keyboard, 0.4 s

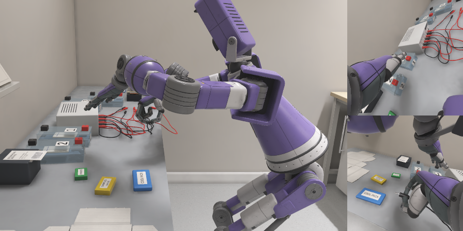R -74 376 1199, 4 91 -41, -100 0 -10, 1, tips 18 35 106, 20 56 108, 7 45 63, -10 43 55. L -216 362 1244, 3 100 -2, 84 -3 -54, 30, tips 56 -104 75, 27 -144 97, 4 -153 102, -18 -145 98. Base. Camera 518, 1 27 96, 100 -4 0

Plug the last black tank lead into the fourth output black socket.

R> x1 index 0 -1 0
